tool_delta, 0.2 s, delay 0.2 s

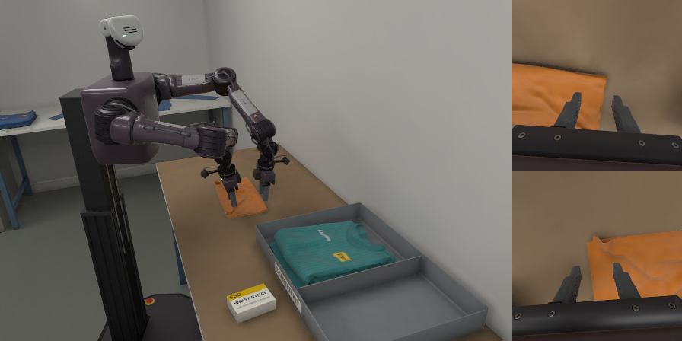R -132 768 1460, 8 99 9, -28 -7 96, 46. L -7 767 1496, -12 99 4, 28 7 -96, 44. Base. Camera 1645, -2 40 92, 100 5 0

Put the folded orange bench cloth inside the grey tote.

R505499529500502500496 L501502529500501500497 B500500500
